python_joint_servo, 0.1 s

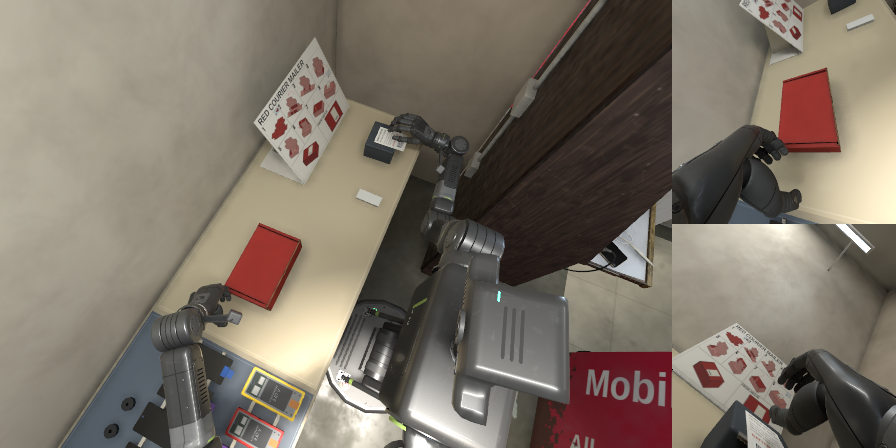R joints 6 26 82 73 98 -87 -86, 300 -650 993, 89 4 -45, 44 12 89, 31, tips 15 24 125, 21 70 125, 4 70 125, -12 71 122, -27 73 110. L joints 78 36 -73 88 86 -75 -7, 501 115 1024, -15 15 -98, -52 83 21, 52, tips 15 -13 124, 21 -80 125, 4 -80 125, -12 -80 121, -28 -83 109. Torso joints 362. Base. Camera 207 99 1873, 14 -36 -92, -91 -41 2
right.servo_j([0.106, 0.451, 1.428, 1.278, 1.706, -1.521, -1.500])
right.gripper.move(0.031)
right.move_thumb(0.015, 0.024, 0.125)
right.move_index(0.021, 0.070, 0.125)
right.move_middle(0.004, 0.070, 0.125)
right.move_ring(-0.012, 0.071, 0.122)
right.move_little(-0.027, 0.073, 0.110)
left.servo_j([1.364, 0.628, -1.278, 1.544, 1.497, -1.303, -0.121])
left.gripper.move(0.052)
left.move_thumb(0.015, -0.013, 0.124)
left.move_index(0.021, -0.080, 0.125)
left.move_middle(0.004, -0.080, 0.125)
left.move_ring(-0.012, -0.080, 0.121)
left.move_little(-0.028, -0.083, 0.109)
torso.move(0.362)
base.move(0.000, 0.000, 0.000)

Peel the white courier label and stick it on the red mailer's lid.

right.servo_j([0.087, 0.430, 1.569, 1.248, 1.676, -1.570, -1.514])
right.move_thumb(0.015, 0.024, 0.124)
right.move_index(0.021, 0.069, 0.125)
right.move_little(-0.028, 0.072, 0.110)
left.gripper.move(0.051)
left.move_thumb(0.015, -0.014, 0.125)
left.move_ring(-0.012, -0.081, 0.121)
